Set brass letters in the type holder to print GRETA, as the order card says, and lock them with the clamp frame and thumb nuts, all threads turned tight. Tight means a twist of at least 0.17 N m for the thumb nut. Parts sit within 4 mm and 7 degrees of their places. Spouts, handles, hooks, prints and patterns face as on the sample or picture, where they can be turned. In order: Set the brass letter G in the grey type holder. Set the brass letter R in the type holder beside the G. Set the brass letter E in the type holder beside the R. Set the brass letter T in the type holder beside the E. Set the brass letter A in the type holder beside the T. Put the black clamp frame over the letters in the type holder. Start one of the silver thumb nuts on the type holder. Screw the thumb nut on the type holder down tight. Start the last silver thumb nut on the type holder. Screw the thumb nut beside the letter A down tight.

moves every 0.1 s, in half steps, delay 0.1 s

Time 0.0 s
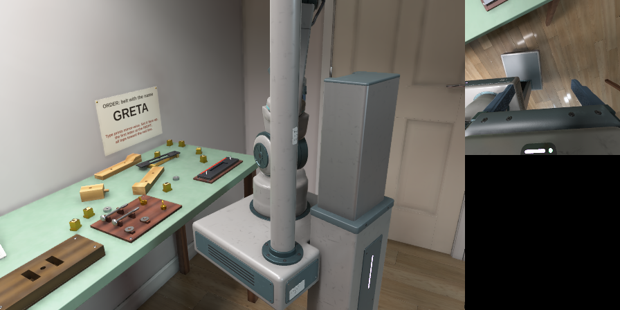C521 R543574529500600500574500567110e535481449

hold
B500500498
B500500491
B500500482
B500500470
B500500461
R502500500 B500500453
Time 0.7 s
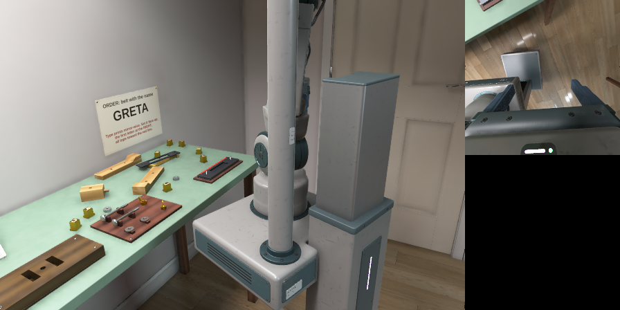C521 R547574529500600500577500564110e535481449

B500500446
B500500438
B500500431
B500500425
B500500421
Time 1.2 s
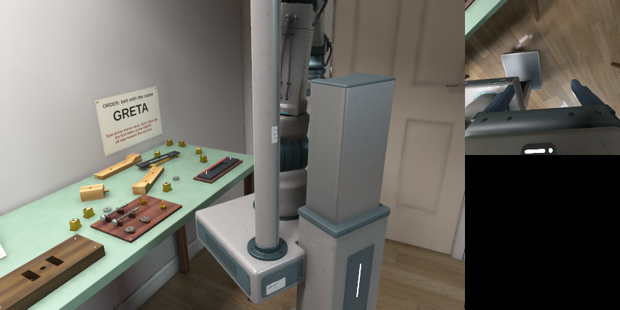C521 R564574525500600500588500548110e536481449

B500500416
B500500413
B500500410
B500500410
B500500410
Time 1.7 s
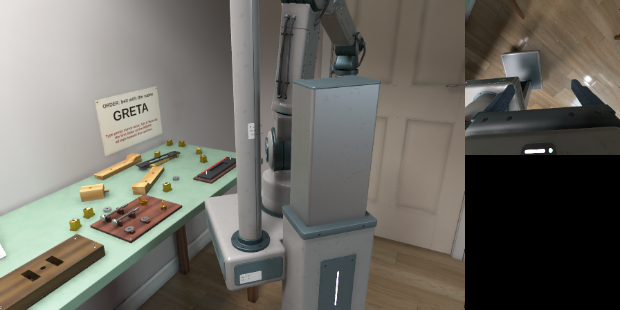C521 R586574514500600501598500521110e538481449

B500500411
B500500413
B500500416
B500500420
B500500426
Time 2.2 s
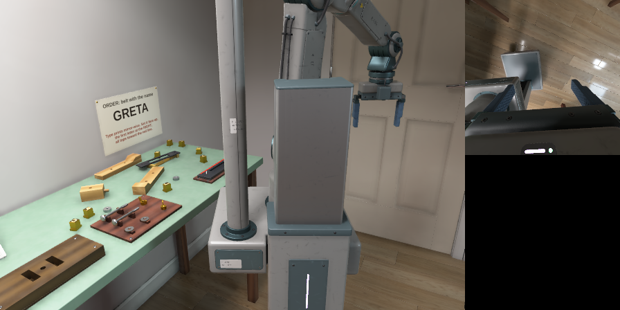C521 R605574496500600501600500490110e540481448

B500500432
B500500439
B500500447
B500500455
B500500464
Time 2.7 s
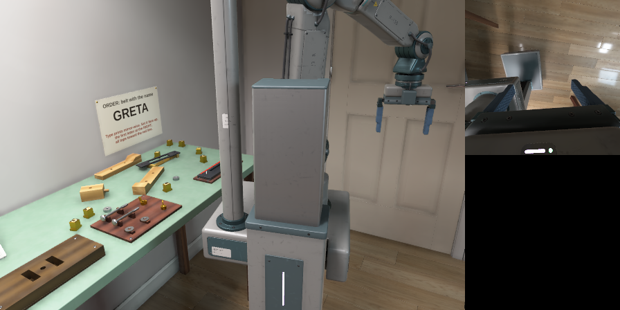C521 R615574478500600501595500468110e541481447

B500500473
B500500483
R500500502 B500500492
B506500491
B516500480
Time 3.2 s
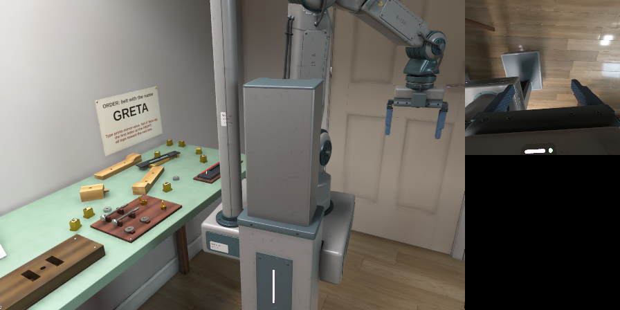C521 R618574471500600501592500460110e541481446

B530499462
B542498445
R500500500 B551497433
B557496427
B559496424
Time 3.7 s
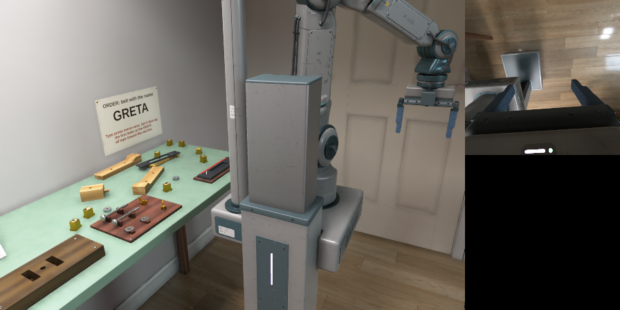C521 R628574474500600500585500448110e548481459

B558496426
B553496432
R500500498 B545497442
B534498457
B522499474
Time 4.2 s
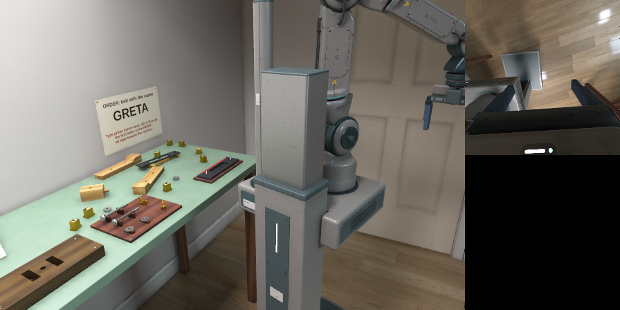C521 R647574474500600500570500428110e566481479

hold
R498500500
hold
hold
R502500502
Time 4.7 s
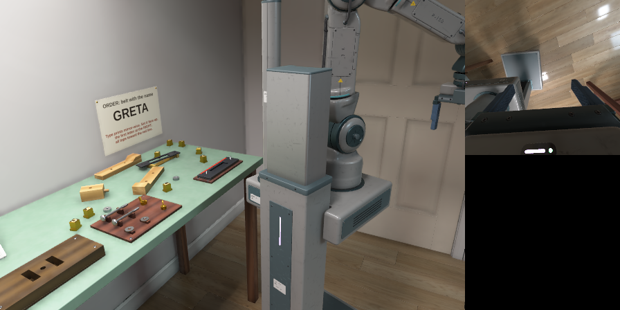C521 R650574473500600500566500425110e570481483

hold
hold
B500500500
B500500502
B501500506
B503500513
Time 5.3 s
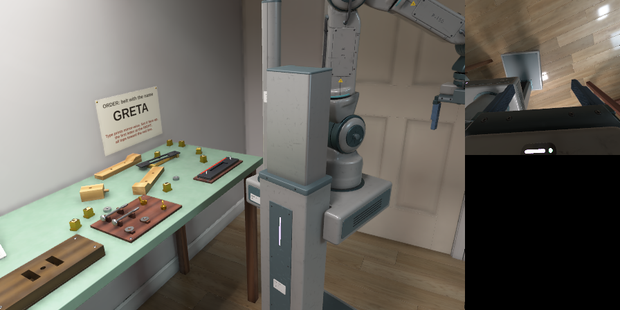C521 R650574474500600500566500425110e570481483

B505500521
B507500529
B508500535
R500500502 B509500541
B510500547
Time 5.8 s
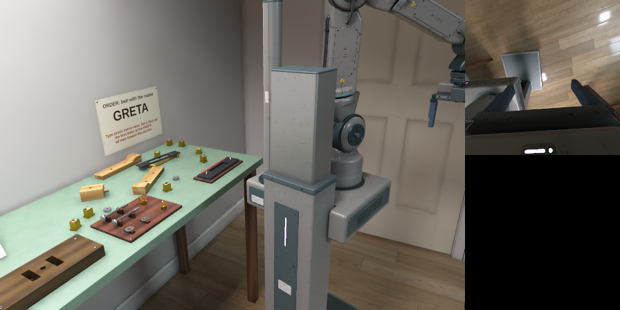C521 R653574482500600500572500430110e572481485

B512501553
B513501558
B515501564
B516501568
B517501574
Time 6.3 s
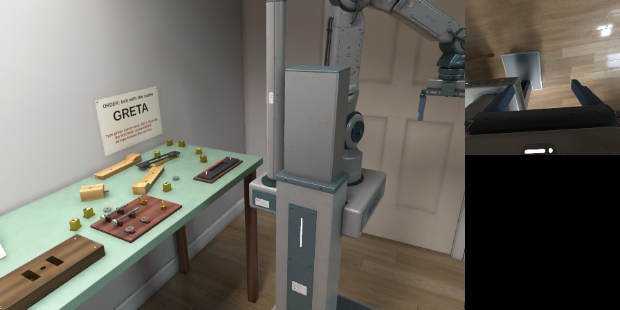C521 R655574502500600500583500444110e575481491

R500500502 B517501578
B518502582
B519502586
B520502589
B521502590
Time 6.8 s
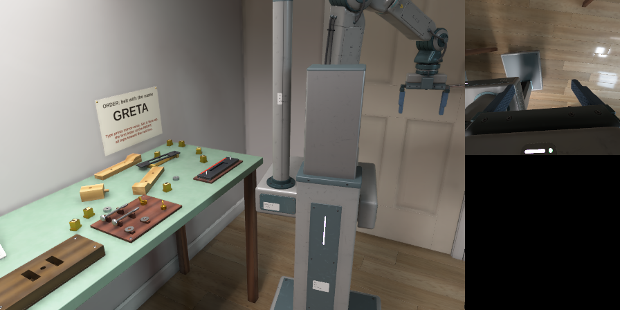C521 R652574532500600501595500468110e578481500

B521502592
B521502593
B521502594
B522502594
B522502594
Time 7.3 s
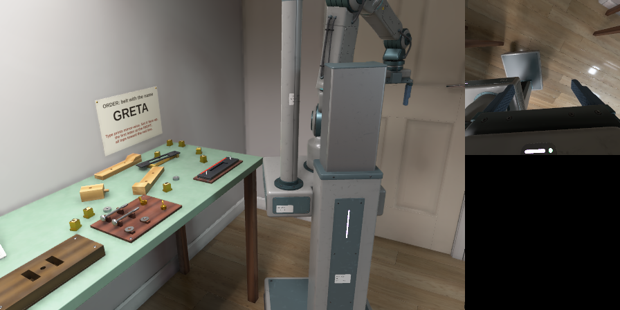C521 R639574565500600501600500499110e579481511

B521502593
B521502592
B520502590
B520502588
B519502585
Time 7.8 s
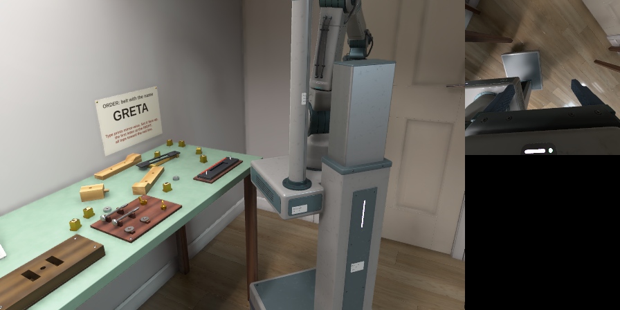C521 R616574593500600500595500531110e575481523

B519502581
B518502577
B517502573
B516502569
B515502564
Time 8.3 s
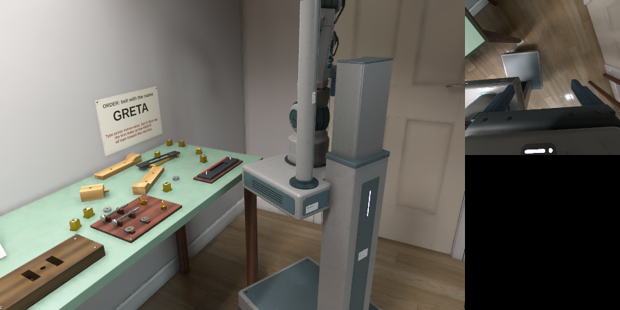C521 R588574610500600500583500556110e570481531

B514502559
B512502553
B511501547
R502500500 B510501541
B508501536
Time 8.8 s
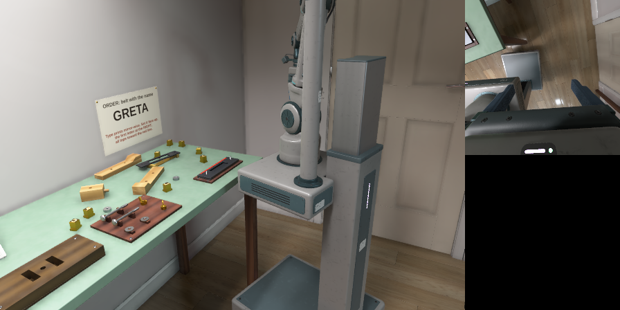C521 R566574617500600500569500572110e564481536

B507501530
B505501523
B504501517
R502500500 B502501510
hold
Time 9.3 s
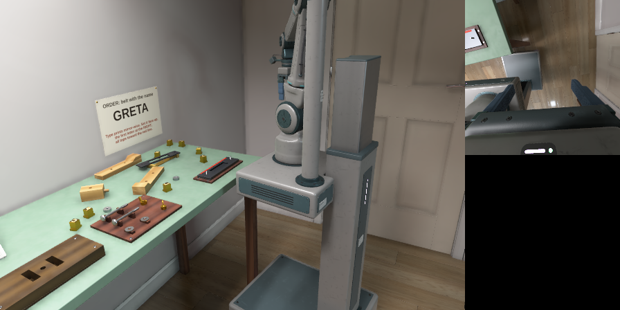C521 R556575619500600500562500578110e561481539

hold
hold
hold
R488504503500500500460 B500500500
R470510506500498498460
R443518514500496498460
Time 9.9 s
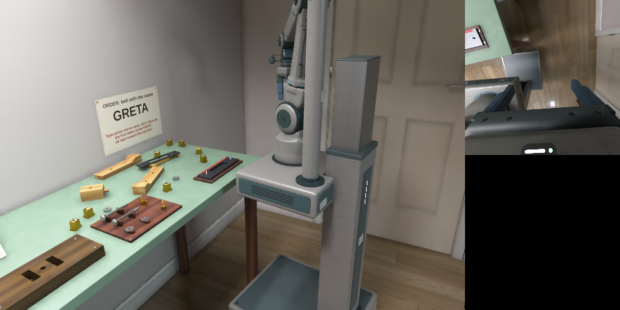C521 R555575620500600500562500579104e560481539

R421526520500496500464
R404532523500496500500
R396534524500496500500
R392534524500494500500
R394534524500494502500
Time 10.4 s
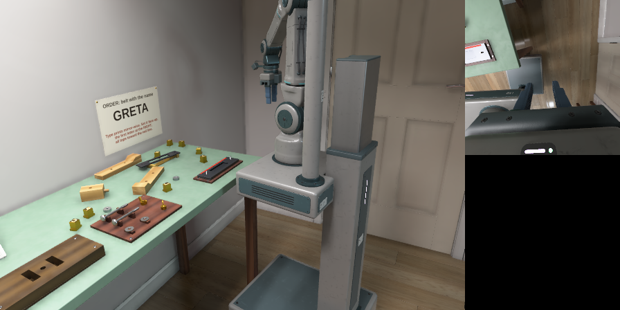C521 R535581624501600500559500581038e551480549

R396534526
R396534526500496502500
R394534526500494500500
R394536524500494500500
R394534524502494500500
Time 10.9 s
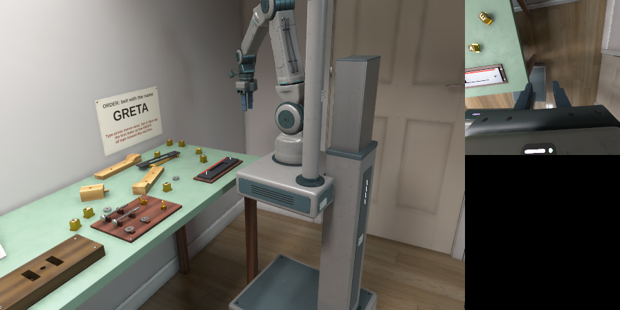C521 R508590630500600500555500583038e535484562

R394534524502496502500
R394534526500494502500
R396536526
R394536526500494500500
R394534524
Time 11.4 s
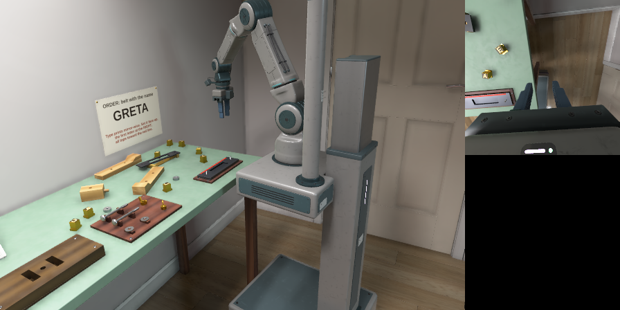C521 R482599637500600499552500586038e517492573

R394534524502494502500
R396534526
R394534526500494502500
R394534526500494500500
R394536524e432572525
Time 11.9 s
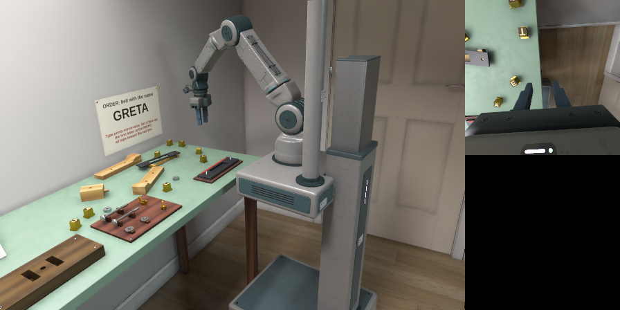C521 R452608643500600500547500588038e497508583

R394534524502496500500e434578525
R394534524502494502500e438586527
R398534526500494502500
R407532523
R419526520500496500500
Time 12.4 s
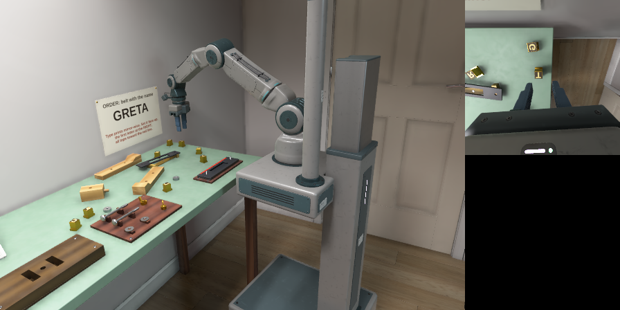C521 R428616649500600500544500590038e484526589

R441518515
R461512511
R478506506
R488504503
hold
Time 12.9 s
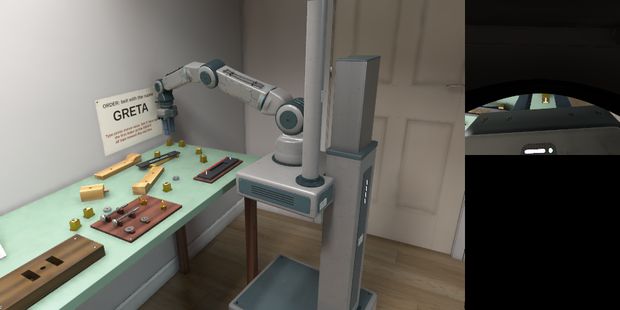C521 R415621652501600500542500591038e477543594

hold
R500498502
hold
hold
hold
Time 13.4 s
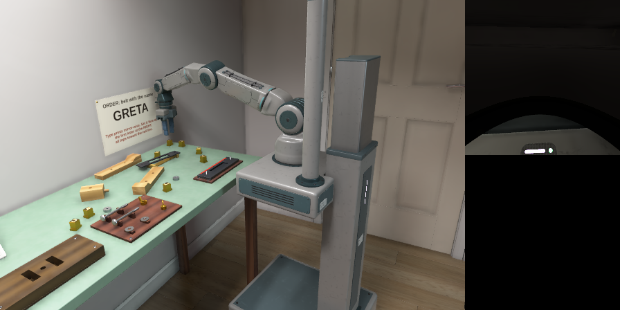C521 R414621652500600500542500591038e477544594

R500512500
R498524498500502500500
R496540498
R496544498500502500500
R498542500
R500530500
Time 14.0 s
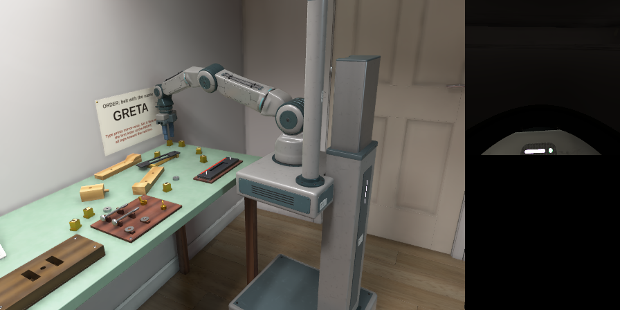C521 R413629652500600500543500590038e476549595

R502518500
R500510500
hold
R500504500
hold
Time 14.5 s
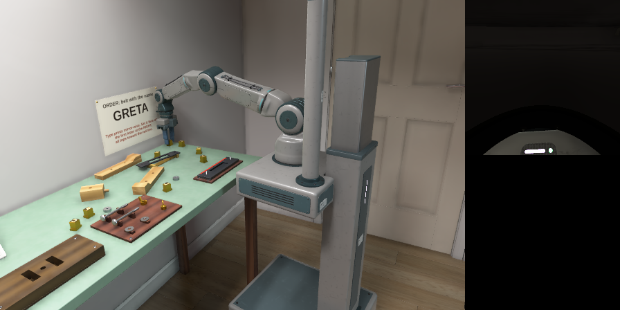C521 R413632652500600500543500590038e476550595

hold
hold
R500500500500500500462
hold
hold
hold
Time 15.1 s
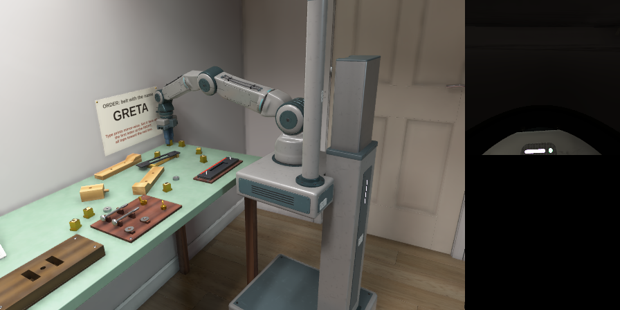C521 R413633652500600500543500590020e476550595

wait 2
R500484500
R502466500
R507438491502506502500
R520424478500514500500
R540436451500530500500
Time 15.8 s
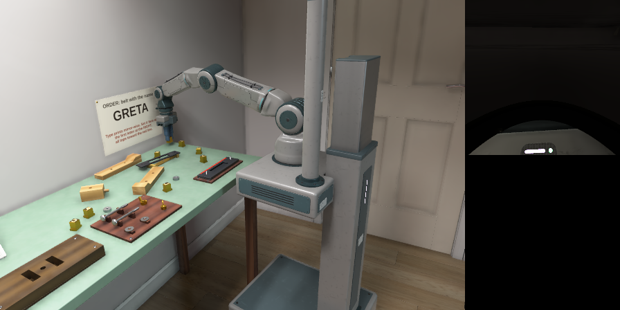C521 R414627652500600500544500590019e477545594

R563466427500542500500
R576490412500550500500
R579496408500554500500e526406422
R579500410500554498500
R579500410500554498500
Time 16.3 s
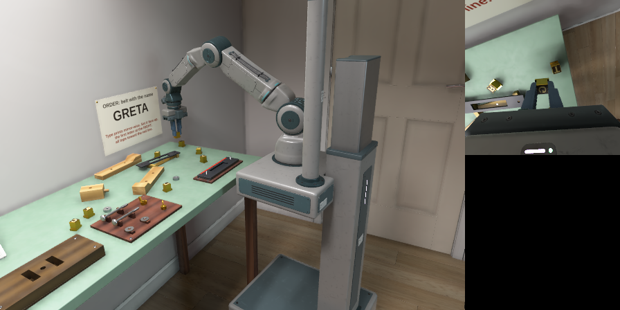C521 R428618635499600501573500568019e483519578

R579500410498554500500
R578500412498554500500
R577500410500552498500
R577500410500552498500
R577500410500554500500
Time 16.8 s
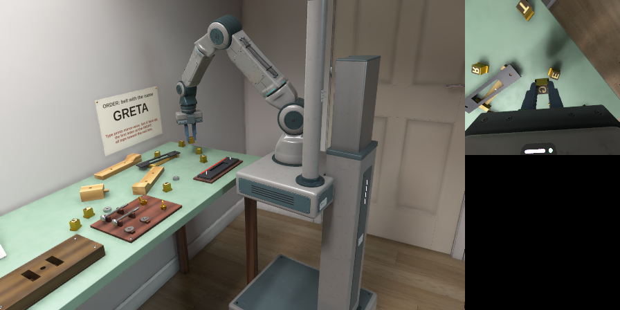C521 R448618612500600501596500528019e492503561

R578500412500554500500
R578500412500554500500
R577500410498552498500
R577500410498554500500
R574502414500552500500
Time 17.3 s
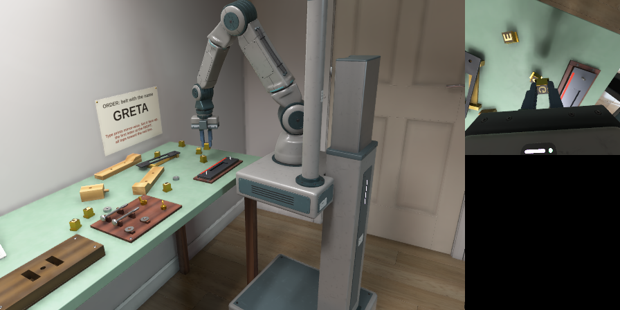C521 R467618590500600501598500482019e505492548

R567512427500546500500e537482463
R554524444500536498500e514494475
R534534469500522498500e489504493
R515534489e477512508
R504524502e477510510
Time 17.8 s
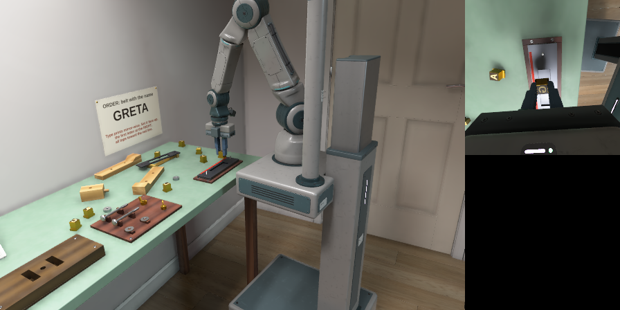C521 R482623573500600501586500449019e513488540

R500512502e486506507
Re496502502
hold
hold
R500504504
R502508506
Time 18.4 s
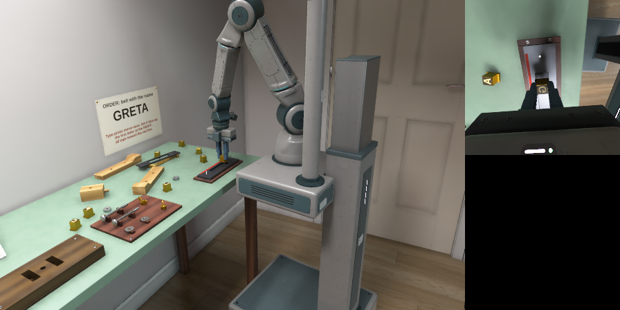C521 R483626574500600501586500449019e509490542

R505512508
R504512506
R504512502
R502512502
R500510502
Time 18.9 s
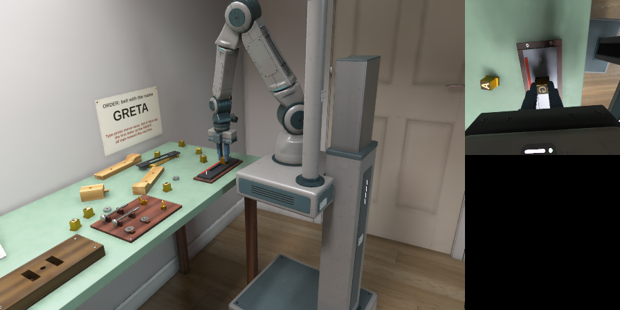C521 R484629575500600501586500449019e507491544

R500508504
R502504502
R502502504
hold
hold
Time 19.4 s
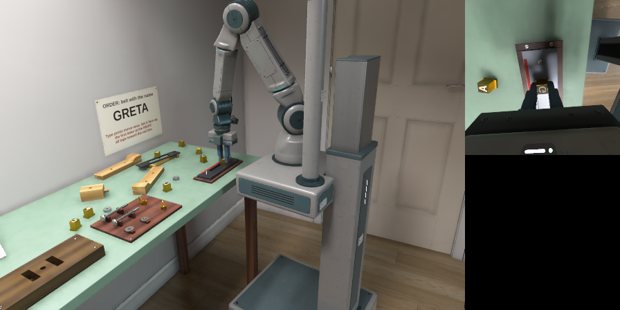C521 R484630575500600501586500449019e505492545

R500500500500500500500
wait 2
R500502502500500500516
hold
R500500500
hold
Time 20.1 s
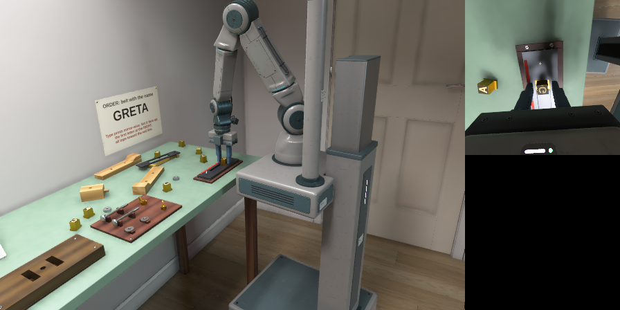C521 R484631576500600500586500449035e505492546

hold
hold
R502486500
R498470502
R485448507500498502500
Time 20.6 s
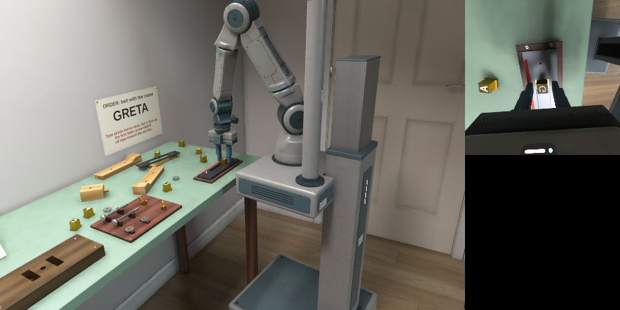C521 R484629576500600500586500449035e506491545

R463438517500494500497
R434454529500490500500
R411482541500486500500
R397504546500484500500
R395506548500484500500
